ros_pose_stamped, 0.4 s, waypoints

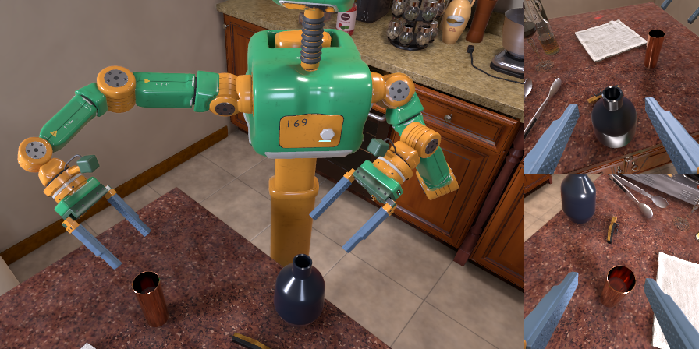R 358 -361 1103, 36 65 -67, 91 -39 11, 80. L 358 14 1131, 44 -72 -54, -85 -53 3, 80. Camera 846 -128 1695, -75 2 -66, 3 100 0
right_pose: {position: {x: 0.3579, y: -0.3608, z: 1.1026}, orientation: {x: -0.749, y: -0.523, z: -0.366, w: 0.179}}
right_gripper: {position: 0.0800}
left_pose: {position: {x: 0.3578, y: 0.0142, z: 1.1311}, orientation: {x: 0.773, y: -0.419, z: 0.412, w: 0.240}}
left_gripper: {position: 0.0800}

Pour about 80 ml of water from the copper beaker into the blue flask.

right_pose: {position: {x: 0.3734, y: -0.3585, z: 1.0749}, orientation: {x: -0.811, y: -0.389, z: -0.392, w: 0.191}}
left_pose: {position: {x: 0.3642, y: -0.0022, z: 1.1155}, orientation: {x: 0.796, y: -0.411, z: 0.393, w: 0.205}}
